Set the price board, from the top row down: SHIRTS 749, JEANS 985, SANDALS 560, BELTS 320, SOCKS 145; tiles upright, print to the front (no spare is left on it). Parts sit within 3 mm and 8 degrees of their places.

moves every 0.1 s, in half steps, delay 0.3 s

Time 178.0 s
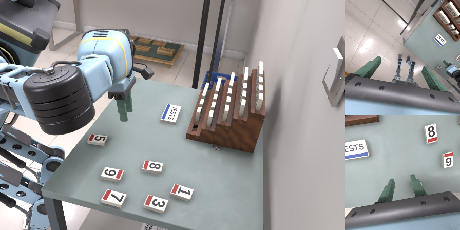C536 R474633424507599492488493401043e459575352 L471558525500600500523500403110e416540565

R483518491503500518500
R494512499
R500506500
hold
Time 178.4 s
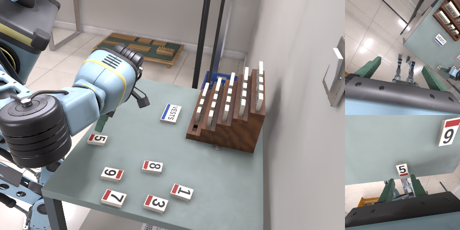C536 R460637417465594501492498400043e453583343 L471558525500600500523500403110e416540565

hold
R500500500
hold
R500506500
R500514498
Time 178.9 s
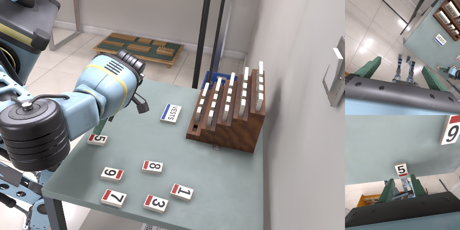C536 R459638416462593502492499400043e453584342 L471558525500600500523500403110e416540565

R500524498
R500534498
R500538500
R500538500e504506506
R500530500
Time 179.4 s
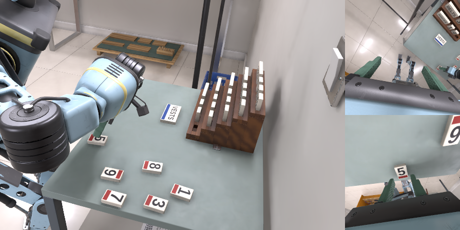C536 R459641416462593502492499400043e453586342 L471558525500600500523500403110e416540565

R500518500
R500510500
hold
hold
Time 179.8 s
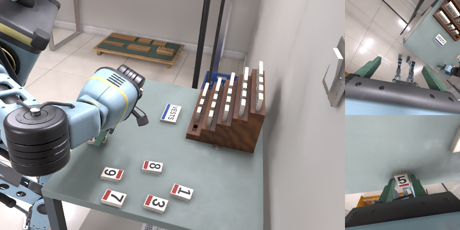C536 R459649416462593502492499400043e454588342 L471558525500600500523500403110e416540565

R500502500500500500460
R500502500500500500460
R500502500500500500462
hold
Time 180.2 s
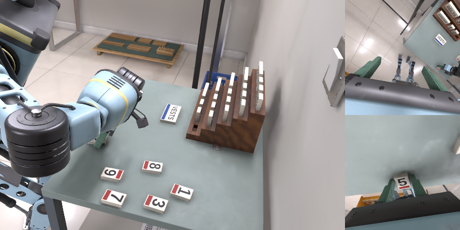C536 R459650416462593502492499400043e454588342 L471558525500600500523500403110e416540565

R500498500
R500488500
R504474502500500496500
R527458508494500480500
R553448516491502461500
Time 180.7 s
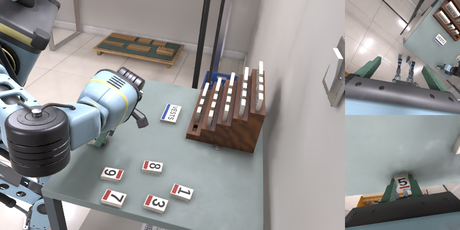C536 R459650416462593502492499400033e454588342 L471558525500600500523500403110e416540565

R587452527487504441500e523454534
R613460535484506427500e532450548
R630464537486506423500e535458555
R638468539488504425500e535468557
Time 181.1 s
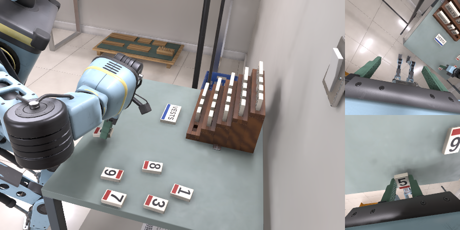C536 R468640418483598497490496401033e456581346 L471558525500600500523500403110e416540565

R636476539490504427500e535480557
R634482537490504427500
R627490534490502427500
R615498531492500426500
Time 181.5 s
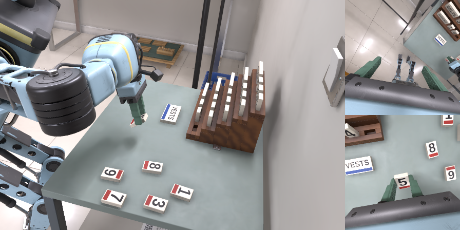C536 R492633426531594488484493402033e462574356 L471558525500600500523500403110e416540565

R592506522493500434500
R567512514494500446500e524524546
R543516508495500464500
R524518502496500480500
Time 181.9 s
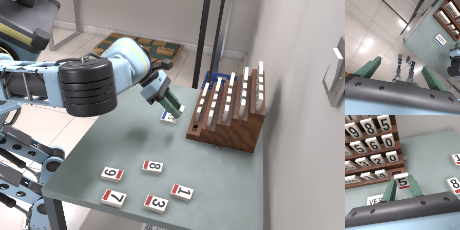C536 R522631434579558481479497402033e472577371 L471558525500600500523500403110e416540565

R512514499499500492500
R502510500
R500504500
hold
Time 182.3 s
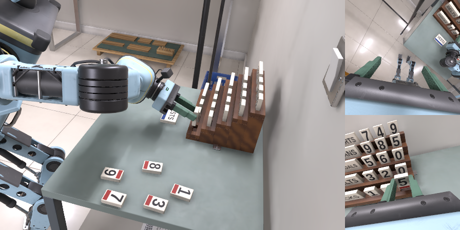C536 R531633436590538480478499402033e474580376 L471558525500600500523500403110e416540565

hold
R500504498
R498508498
R498512500
R500516500
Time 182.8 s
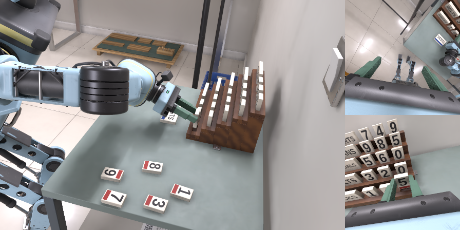C536 R531634436591538480479500402033e475581376 L471558525500600500523500403110e416540565

R500520500
R500520500
R500518500
R500512500
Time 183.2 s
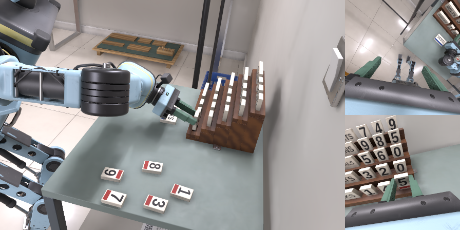C536 R531637436590538480479500402033e475583377 L471558525500600500523500403110e416540565

R500506500
R500502500
hold
hold
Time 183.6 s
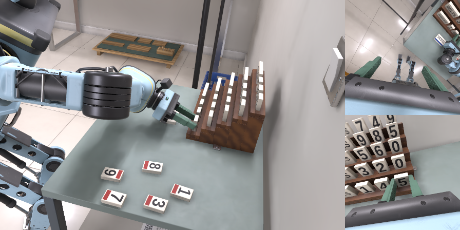C536 R531641436590538480479500402033e475585377 L471558525500600500523500403110e416540565

R500500500500500500510
hold
hold
R500500500
R494496500
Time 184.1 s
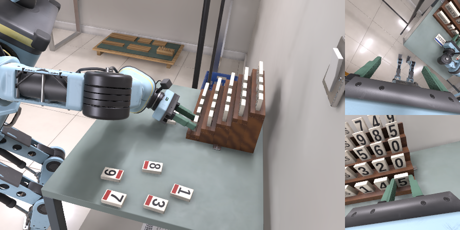C536 R531641436591538480479500402040e476585377 L471558525500600500523500403110e416540565

R482488503
R463472509
R439454515
R425440518
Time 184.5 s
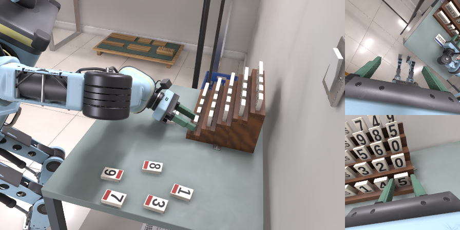C536 R530641436591538480479500402043e475585377 L471558525500600500523500403110e416540565

R425430518e497458510
R437434515e495458516
R455448510
R472468506
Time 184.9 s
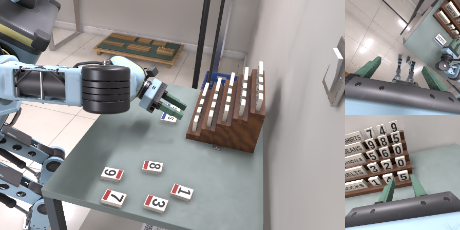C536 R518631439591537480479500402043e475580378 L471558525500600500523500403110e416540565

R490484503
R498498500
hold
hold
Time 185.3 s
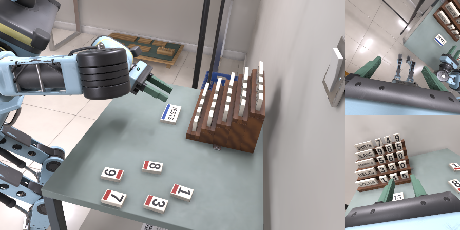C536 R507619441591537480479500402043e474573380 L471558525500600500523500403110e416540565

hold
hold
hold
hold
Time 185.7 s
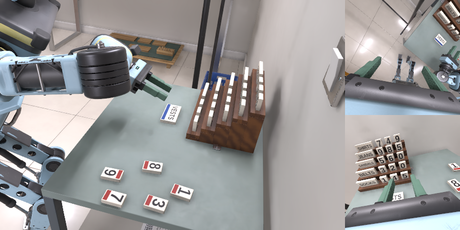C536 R507619441591537480479500402043e474573380 L471558525500600500523500403110e416540565

hold
hold
hold
hold
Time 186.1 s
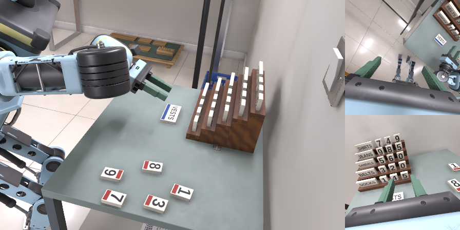C536 R507619441591537480479500402043e474573380 L471558525500600500523500403110e416540565

done
